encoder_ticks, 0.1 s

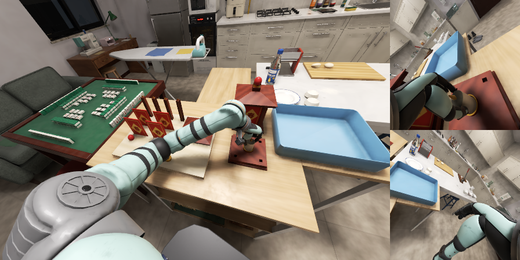R joints 141 109 -90 135 -127 119 -145, 379 -323 359, 0 0 -100, 92 -40 0, 81, tips 13 -10 103, 18 89 104, 3 90 105. L joints 52 31 -30 103 74 -94 35, 545 67 71, 2 0 -100, -71 70 -2, 18, tips 14 -17 104, 14 -58 105, 5 -38 53. Torso joints 190. Base. Head 33 38. Camera 165 46 528, 53 43 -73, 53 -84 -11
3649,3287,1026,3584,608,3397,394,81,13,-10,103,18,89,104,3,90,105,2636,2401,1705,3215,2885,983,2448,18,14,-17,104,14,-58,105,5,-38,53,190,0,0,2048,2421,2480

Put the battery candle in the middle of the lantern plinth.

3649,3288,1026,3584,608,3397,394,81,13,-10,103,18,89,104,3,90,105,2630,2399,1703,3213,2877,990,2442,3,15,-35,100,15,-40,100,5,-37,53,190,0,0,2048,2420,2479
